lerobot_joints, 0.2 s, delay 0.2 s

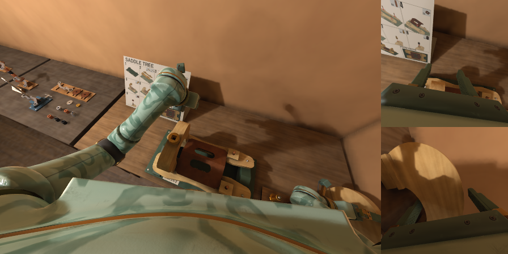R joints -26 47 -17 97 25 -139 -86, 136 -606 85, -18 -97 -17, -3 -16 99, 110. L joints 36 11 -42 119 64 -133 -97, 461 56 268, 55 -15 -82, -27 -96 -1, 62. Torso joints 487. Base. Camera 96 7 651, 54 6 -84, 11 -99 0
{"right_j1.pos": -25.8, "right_j2.pos": 46.9, "right_j3.pos": -16.8, "right_j4.pos": 96.5, "right_j5.pos": 25.1, "right_j6.pos": -139.3, "right_j7.pos": -85.7, "right_grip.pos": 100, "left_j1.pos": 35.9, "left_j2.pos": 11.1, "left_j3.pos": -41.6, "left_j4.pos": 118.9, "left_j5.pos": 63.8, "left_j6.pos": -132.7, "left_j7.pos": -96.8, "left_grip.pos": 56, "t1.pos": 486.9, "forward.pos": 0.0, "left.pos": 0.0, "turn_left.pos": 0.0}

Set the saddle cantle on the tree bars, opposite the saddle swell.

{"right_j1.pos": -25.9, "right_j2.pos": 50.3, "right_j3.pos": -17.8, "right_j4.pos": 93.9, "right_j5.pos": 25.5, "right_j6.pos": -134.1, "right_j7.pos": -86.4, "right_grip.pos": 100, "left_j1.pos": 35.9, "left_j2.pos": 11.1, "left_j3.pos": -41.6, "left_j4.pos": 118.9, "left_j5.pos": 63.8, "left_j6.pos": -132.7, "left_j7.pos": -96.8, "left_grip.pos": 56, "t1.pos": 486.9, "forward.pos": 0.1, "left.pos": 0.1, "turn_left.pos": 0.0}
